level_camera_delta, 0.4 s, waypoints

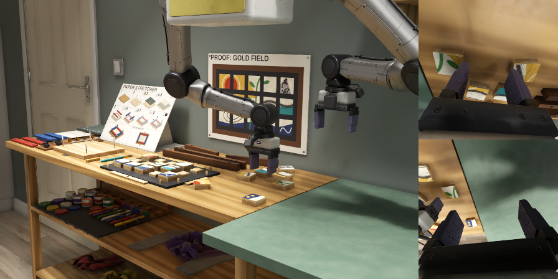R 373 228 1371, 0 100 0, 72 0 -69, 94. L 177 387 1497, -1 100 0, -71 0 70, 62. Base. Camera 446, 0 19 98, 100 0 0

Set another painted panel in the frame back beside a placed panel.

R500500500500500500500 L563508460500501500499 B500500500
